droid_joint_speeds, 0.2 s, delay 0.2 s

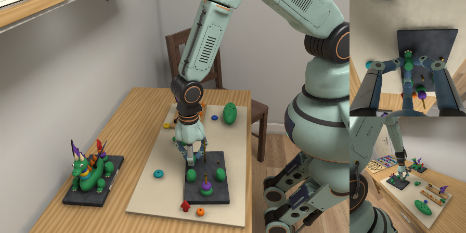R joints -29 38 110 -8 26 -121, 386 230 60, -1 0 -100, -92 39 1, 20, tips 0 -17 146, 17 10 146, -15 9 146. Torso joints 281. Base. Camera 243 934 684, 22 -81 -54, -98 -20 -8

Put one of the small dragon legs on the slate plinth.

[0.00, 0.00, 0.00, 0.00, 0.00, 0.00, 0.97, 0.000, 0.000, 0.000, 0.000, 0.000, 0.000, 0.000, 0.000, 0.000, 0.000, 0.000, 0.000, 0.00]
